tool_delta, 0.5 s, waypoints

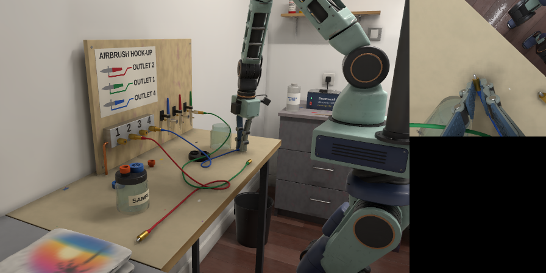R 135 384 1174, -5 100 9, 50 10 -86, 12. Base. Camera 407, 0 29 96, 100 0 0

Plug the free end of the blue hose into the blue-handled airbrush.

R500500486500500500488 B500500500
